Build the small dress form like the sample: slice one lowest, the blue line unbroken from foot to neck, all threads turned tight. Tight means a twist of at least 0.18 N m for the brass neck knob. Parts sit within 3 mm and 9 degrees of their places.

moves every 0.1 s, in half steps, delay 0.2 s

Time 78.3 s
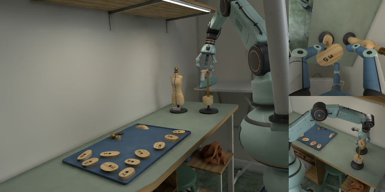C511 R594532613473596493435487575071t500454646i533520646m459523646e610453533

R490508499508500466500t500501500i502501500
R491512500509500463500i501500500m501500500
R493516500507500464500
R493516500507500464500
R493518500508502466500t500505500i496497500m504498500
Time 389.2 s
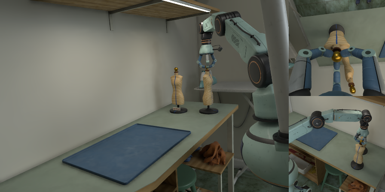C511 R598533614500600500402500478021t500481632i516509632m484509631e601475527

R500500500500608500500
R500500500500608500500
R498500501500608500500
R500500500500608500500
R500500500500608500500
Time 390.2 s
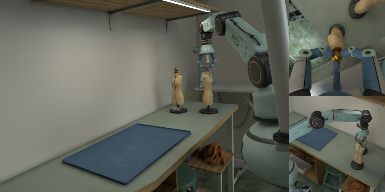C511 R598533614500600500526500597021t500481632i516509632m484509632e601475527

R500500500502608499500
R498500501500608500500
R498500501500608500500
R500500500502608499500
R500500500501608497500
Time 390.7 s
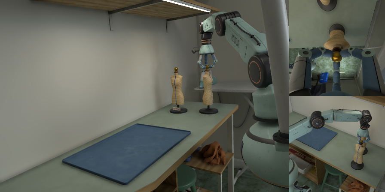C511 R598533614500600500593500537021t500481632i516509631m483509632e601475527

R498500501500606500500
R498500501500606500500
R500500500500608500500
R498500501500610500500
R498500501499600498500
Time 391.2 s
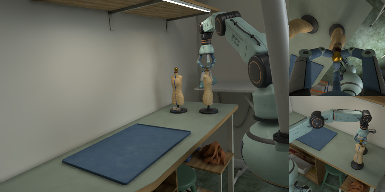C511 R598533614500600500574500433021t500481632i516509632m484509632e601475527

R500500500499562498500
R500500500500522500500m506496496
hold
hold
Rt500502499i496498498m504497497
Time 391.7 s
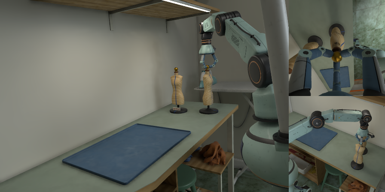C511 R598533614500600500524500403021t500481632i516509632m484509632e601475527

Rt500501499i499499499m502499499
Rt500499500i501500500m499501500
Rt500497500i503502500m497502500
Rt500496500i503502500m496502500
Rm497501500
Rt500498500i502501500m498501500
Ri501501500
R500500500500492500500t500499501
R500500500500454500500t500499501i501501501m499501501
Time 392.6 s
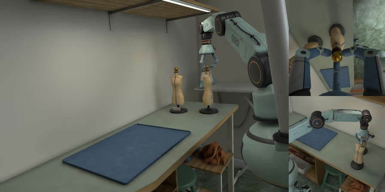C511 R598533614500600500524500403030t500477632i520511632m480511632e601475527

R500500500500412500500
R500500500500394500500
R500500500500392500500
R500500500500390500500
R500500500500390500500
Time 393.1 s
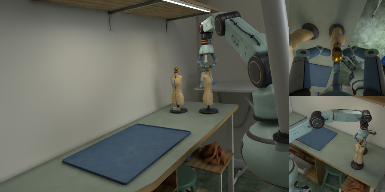C511 R598533614500600500571500430033t500476633i521512633m479512633e601475527

R500500500499392503500
R500500500499390503500
R501500502500390500500
R500500500500392500500
R500500500500392500500
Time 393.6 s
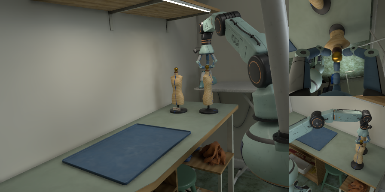C511 R598533614500600500596500527033t500476633i521512633m479512633e601475527

R500500500500390500500
R500500500498390501500
R500500500498390501500
R500500500500390500500
R500500500500390500500
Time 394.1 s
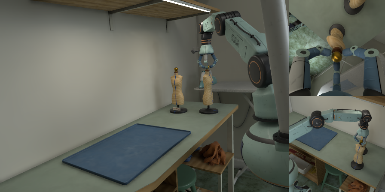C511 R598533614500600500526500597033t500476633i521512633m479512633e601475527

R500500500498392501500
R500500500498392501500
R500500500500390500500
R500500500501390502500
R500500500500392500500
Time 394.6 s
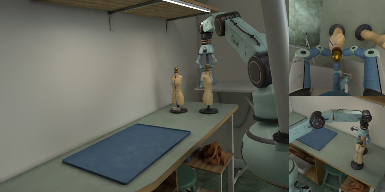C511 R598533614500600500429500571033t500476633i521512633m479512633e601476528

R500500500500392500500
R500500500498390501500
R500500500500390500500
R500500500500390500500
R499500498500390500500
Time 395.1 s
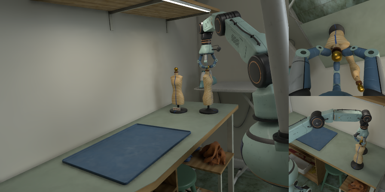C511 R598533614500600500401500485033t500476633i521512633m479512633e601475527

R500500500500390500500
R500500500500398500500
R500500500500438500500
R500500500500478500500
hold
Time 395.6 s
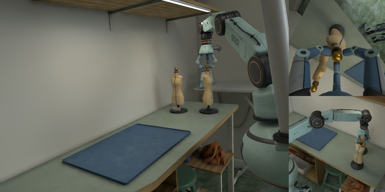C511 R598533614500600500471500404033t500476633i521512633m479512633e601475527

Rt500505500i495497500m505498500
hold
Rt500505500m505498500
Rt500501500i498499499m502499499
Rt500502498i496498497m504498497
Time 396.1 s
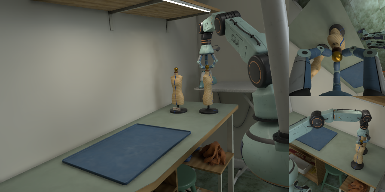C511 R598533614500600500480500402026t500479633i518510633m482511633e601475527

Rm503498497
R500500500500508500500
R500498500500546500500m503498498
R500498500500588500500
R500498500500606500500t500502499i496498497
R500498500500608500500i495498497m504497498
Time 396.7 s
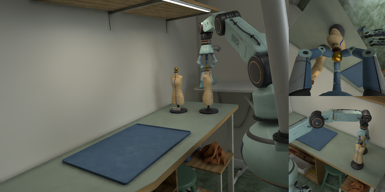C511 R598533614500600500466500406022t500481632i517509632m484510632e601475527

R500500500500610500500t500503498i494497496
R500500500500610500500m504497497
R500498500500612500500
R500498500499610498500
R500498500499610498500
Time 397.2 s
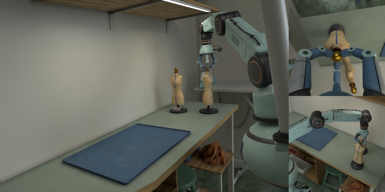C511 R598533614500600500402500480021t500481632i517509632m484509631e601475527

R500498500502610499500m504497498
R500498500502608499500
R499498498500608500500
R500498500500610500500
R500498500500610500500
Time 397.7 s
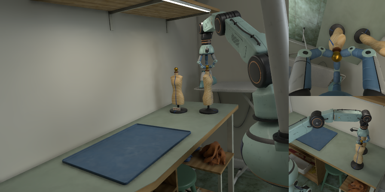C511 R598533614500600500433500575021t500481632i517509632m484509631e601475527

R499498498500610500500t500504498
R499498498500610500500
R500498500500610500500
R498498501500610500500
R498498501502610499500
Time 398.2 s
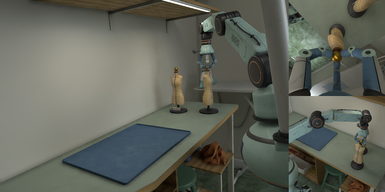C511 R598533614500600500531500595021t500481632i517509632m484509632e601475527

R498498501502608499500
R498498501500610500500
R500498500500610500500
R500498500499610498500
R498498501499610498500
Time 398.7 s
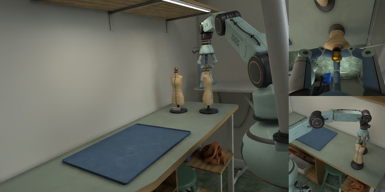C511 R598533614500600500595500531021t500481632i516509632m484509632e601475527

R498498501502610499500
R500498500502610499500i495497497
R500498500500610500500
R500498500500602500500
R500498500500562500500
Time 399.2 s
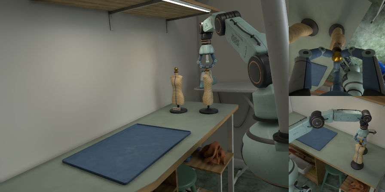C511 R598533614500600500567500426021t500481632i516509632m484509632e601475527

R500498500500522500500
Rt500502498i495498497m503497497
Rt500501499i497499498m502498498
hold
hold
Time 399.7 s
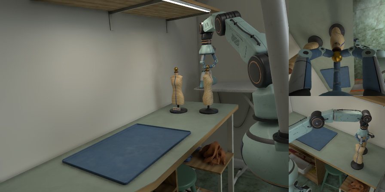C511 R598533614499600500524500403021t500481632i517509632m484510632e601475527

hold
R498498501
hold
R500498500
Rt500502499i495497498m503497498
Ri496498498m503498498
Rt500501499i498499499m501499499
Rt500499500i501500500m501500500
Rt500498500i502501500m498501500
Rt500496500i504502500m496502500
Rt500496500
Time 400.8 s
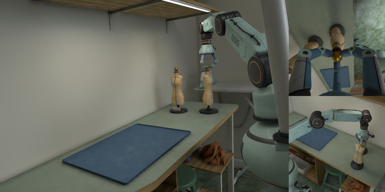C511 R598533614499600500524500403023t500481632i517510633m483510632e601475527

R500500500
Ri501501500
Rt500499501
R500500500500476500500
R500500500500430500500
R500500500500400500500
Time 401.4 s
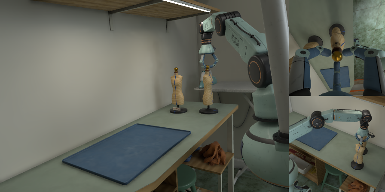C511 R598532614500600500524500403032t500476632i521512633m480512632e601475527

R500500500500392500500
R500500500500392500500
R500500500500392500500
R500500500500392500500
R500500500500390500500
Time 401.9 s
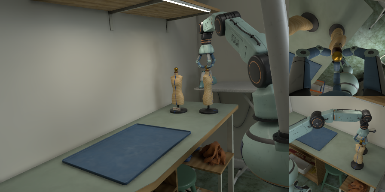C511 R598532614500600500590500455032t500476633i521512633m479512632e601475527

R500500500498390501500
R500500500498392501500
R500502500498390501500
R500500500501392502500
R500500500501390502500
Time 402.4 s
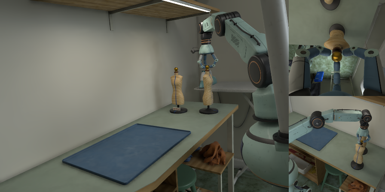C511 R598532614500600500584500555032t500476633i521512633m479512632e601476527

R502498499500390500500
R500500500500392500500
R500500500498390501500
R500500500498390501500
R500500500500392500500
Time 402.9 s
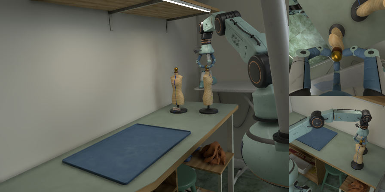C511 R598532614500600500495500600032t500476633i521512633m479512632e601475527

R500500500500390500500
R500500500500392500500
R500502500500390500500
R500500500500390500500
R500500500500390500500
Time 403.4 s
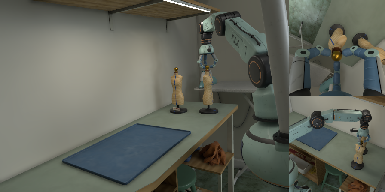C511 R598532614500600500411500546032t500476633i521512633m479512632e601475527

R500500500498392501500
R500500500498392501500
R500500500500390500500
R500498500501392502500
R500500500500390500500
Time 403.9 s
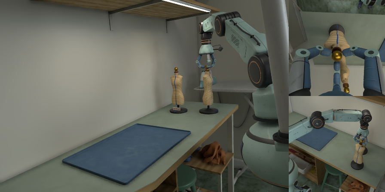C511 R598533614500600500416500446032t500476633i521512633m479512632e601476528

R500502500500414500500
R500500500500460500500
hold
hold
Rt500506500i496498500m504498500
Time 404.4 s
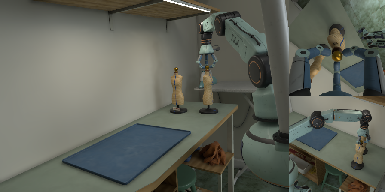C511 R598532614500600500480500402032t500476633i521512633m479512632e601475527

hold
Ri496498500
Rt500500499i499499499m501499499
Rt500501498i496498497m503498498
Rt500502498i495497497m504497498
R500500500500524500500t500502499i496498498m503498498
R500500500500568500500m503498498
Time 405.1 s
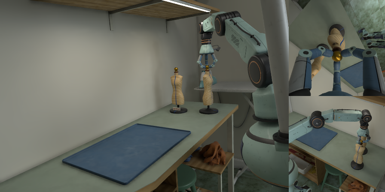C511 R598532614500600500480500402024t500481632i517510632m483510632e601475527

R500500500500600500500t500502499i496498498m503498498
R498500501500608500500
R498500501500608500500t500503499i495498498m504497498
R500500500500608500500t500503498i494498497m505497497
R500500500500610500500
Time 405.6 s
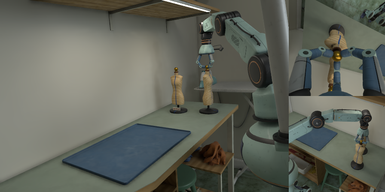C511 R598532614500600500424500435022t500481631i517509632m484510631e601475527

R500500500499610498500
R500500500499608498500
R498500501502610499500
R500498500502612499500i494498497
R500498500500610500500t500504498
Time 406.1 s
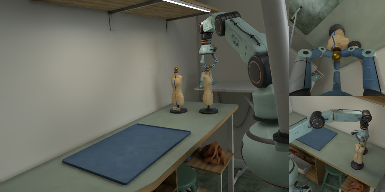C511 R598533614500600500405500532021t500481631i517509631m484509631e601476528

R500500500500608500500
R500500500500608500500
R498500501500610500500
R498500501499610498500
R500498500499608498500m505497497
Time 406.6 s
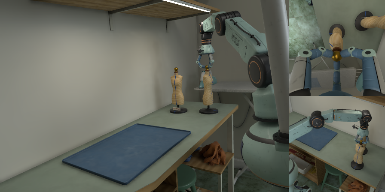C511 R598532614500600500480500598021t500481631i516509631m484509631e601475527

R500498500502610499500
R498500501502610499500
R498500501500610500500
R500500500500610500500
R500500500499610498500
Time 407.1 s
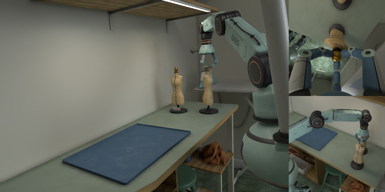C511 R598532614500600500567500574021t500481632i516509631m484509632e601475527

R498498501499610498500
R498500501500608500500
R500500500502610499500
R500500500502610499500m505496496
R498498501500608500500
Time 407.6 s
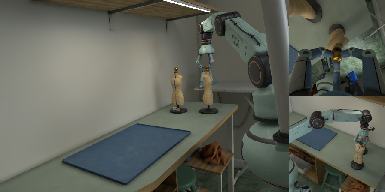C511 R598532614500600500595500469021t500482631i516509631m484509632e601475527

R500498500500610500500
R500500500500584500500
R498500501500540500500
Rt500502498i496498498m504497497
R498498501500502500500t500502499i497498499m503497498
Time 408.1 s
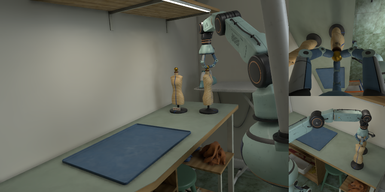C511 R598533614500600500529500404021t500482631i516509631m484509631e601475527

Ri496498498m504497497
Rt500503498
R500500500t500502499i497499499m502498498
Rt500500499i499500500m500499500
Rt500498500i502501500m498501500
Rt500495500i504502500m496502500
Rt500496500
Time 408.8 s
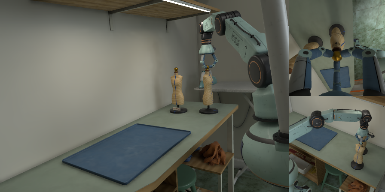C511 R598532614500600500524500403022t500481632i516510632m483510632e601475527

hold
Rt500498500
Rt500499501i501501501m499501501
R500500500500474500500t500499501
R500500500500430500500
R500500500500402500500i501500500
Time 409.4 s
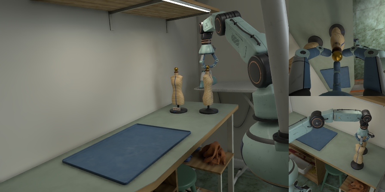C511 R598532614500600500524500403031t500476632i520512632m480512632e601475527

R500500500500392500500
R500500500498390501500
R500500500498390501500
R500500500500390500500
R500500500500390500500
